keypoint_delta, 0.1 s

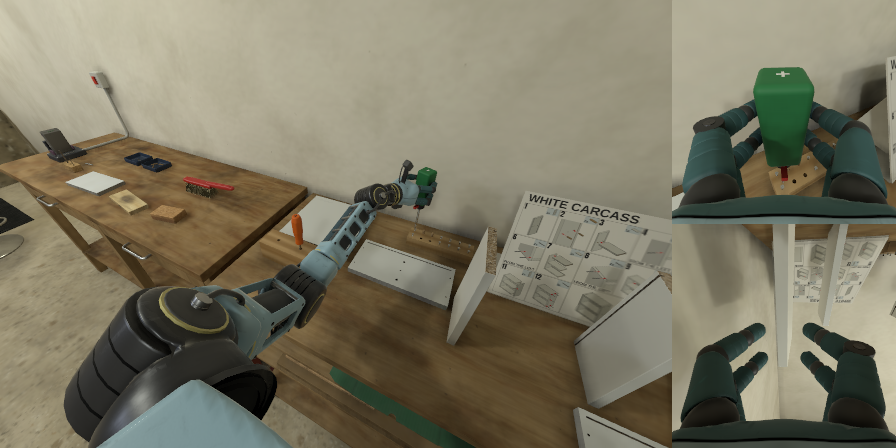R 503 432 -89, 58 0 81, -81 0 58, 38, tips 19 -27 131, 19 27 131, -19 27 131, -19 -27 131. L 267 390 667, 81 18 57, 58 -1 -82, 34, tips 19 24 130, 19 -27 131, -19 -26 131, -19 24 130. Base. Head 47 39. Camera 622, 0 62 78, 100 0 0

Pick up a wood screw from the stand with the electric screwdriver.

R500500500504500497496500503i500500501m500501500r500500500 L501513501491500512508500488t500461477i500557451m500557451r500446455 B500500500 E500500
